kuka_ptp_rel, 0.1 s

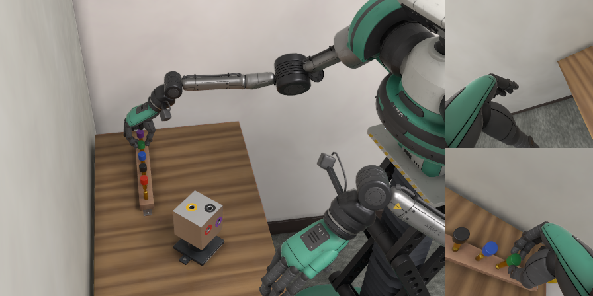R joints 32 32 -3 55 27 -52 3, 583 -497 925, 0 0 -100, 95 -32 0, 15, tips 15 30 124, 24 61 125, 6 59 125, -10 40 65, -22 39 59. L joints 60 66 -39 114 63 -88 40, 486 295 1240, 0 -1 -100, -100 -5 1, 96, tips 15 12 123, 21 -106 124, 4 -106 125, -13 -107 122, -28 -104 102. Torso joints 419. Base. Camera 819 812 2076, -26 -70 -67, -94 35 1

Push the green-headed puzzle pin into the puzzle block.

R: GRIP(0.1)
R: SET_thumb({thumb_x -0.2, thumb_y 1.7, thumb_z -1.2})
R: SET_index({index_x -0.3, index_y -1.4, index_z -0.3})
R: SET_middle({middle_x 0.0, middle_y -2.5, middle_z -0.6})
